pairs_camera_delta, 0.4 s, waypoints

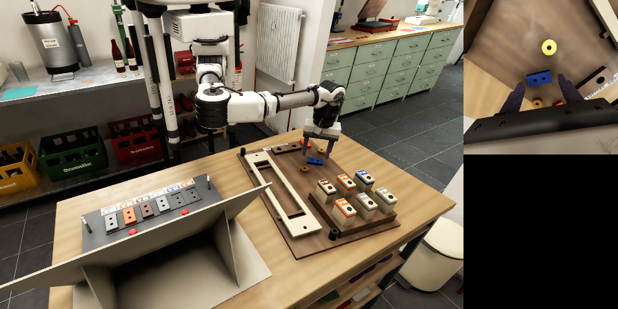R 297 -5 875, 1 80 60, -96 -16 23, 66. Base. Camera 579, -1 -80 -60

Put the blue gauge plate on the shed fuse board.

position x=+5 y=+4 z=+6 rotation rx=+0.0 ry=+0.1 rz=-0.4 | base forward=+0 left=+0 turn_left=+0.0
